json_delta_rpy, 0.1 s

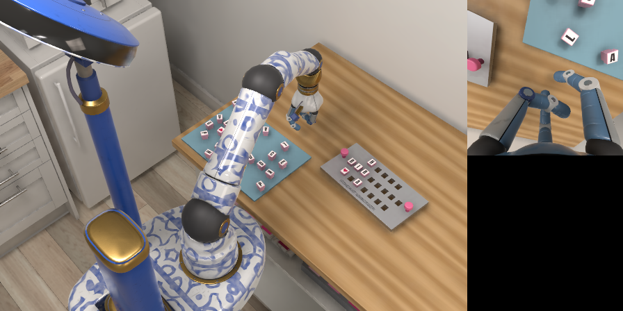R 586 174 69, -2 -3 -100, 17 98 -3, 36, tips 0 29 102, 22 12 147, -22 13 147. Base. Camera -415 -717 1513, 40 50 -76, 75 -66 -5

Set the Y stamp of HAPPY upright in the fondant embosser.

{"arm": {"position": {"x": -7.8, "y": 26.2, "z": 0.1}, "rotation": {"roll": 0.1, "pitch": 0.2, "yaw": -0.5}}}
